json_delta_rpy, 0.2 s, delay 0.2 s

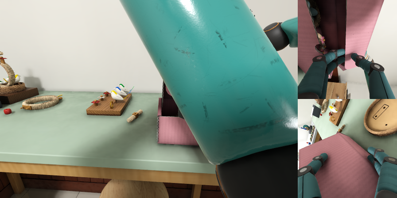R 625 -124 106, -5 76 -65, 54 -53 -66, 101, tips 0 -59 145, 12 58 147, -12 60 147. L 505 -136 127, 96 -26 -5, 5 0 100, 14, tips 0 18 146, 12 -13 146, -12 -13 147. Base. Head 5 19. Camera 197 7 223, 94 8 -32, 8 -100 0

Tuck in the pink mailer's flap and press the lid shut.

{"right": {"position": {"x": -2.3, "y": 0.2, "z": -1.3}, "rotation": {"roll": -1.6, "pitch": -1.6, "yaw": 1.9}, "grip": 0.77, "middle": {"middle_x": 0.0, "middle_y": -0.9, "middle_z": 0.2}}, "left": {"position": {"x": -8.0, "y": 0.0, "z": -5.2}, "rotation": {"roll": -0.1, "pitch": 11.8, "yaw": 0.0}, "grip": 0.27, "thumb": {"thumb_x": 0.0, "thumb_y": 1.1, "thumb_z": -0.5}, "index": {"index_x": 0.0, "index_y": 2.7, "index_z": -0.3}, "middle": {"middle_x": 0.0, "middle_y": 1.3, "middle_z": 0.3}}}
